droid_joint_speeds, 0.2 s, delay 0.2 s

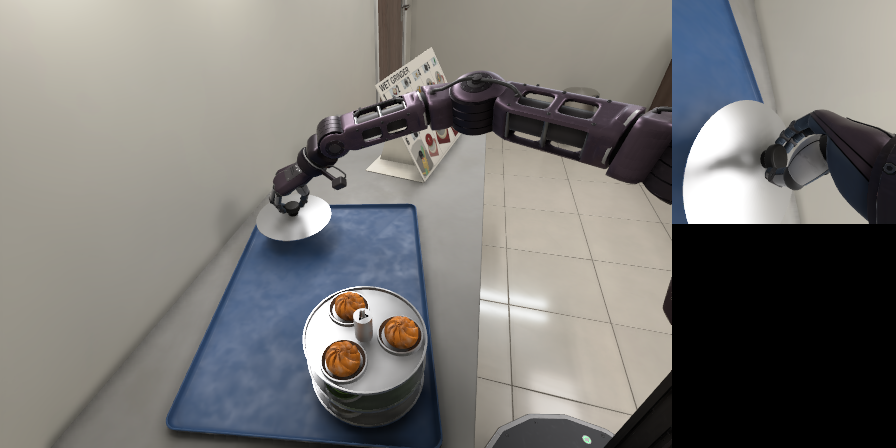R joints 99 48 -116 55 94 -34 -14, 668 -403 104, 15 -33 -93, 95 32 4, 28, tips 14 17 104, 20 58 106, 5 58 105, -8 34 49, -18 33 44. Torso joints 610. Base. Camera 486 258 555, 10 -79 -61, -99 -6 -9

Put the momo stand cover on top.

[0.35, 0.16, 0.10, 0.69, 0.13, -0.29, -0.29, 0.83, 0.000, 0.000, 0.000, 0.000, 0.000, 0.000, 0.000, 0.000, 0.000, 0.000, 0.004, -0.006, 0.000, 0.000, 0.000, -0.004, 0.000, 0.000, 0.00]
